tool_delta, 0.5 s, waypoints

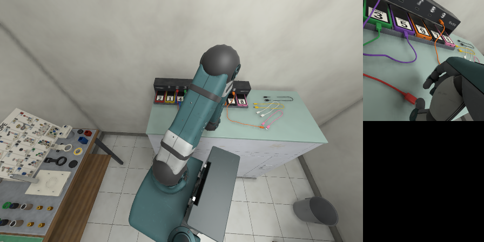R 195 758 484, -9 99 10, 73 0 68, 12, tips 17 28 106, 17 67 108, 7 43 74. Base. Head -66 55. Camera 784, 0 82 57, 100 0 0

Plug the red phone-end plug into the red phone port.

R507499534500500498493t501505500i501495500m500500499 B500500500
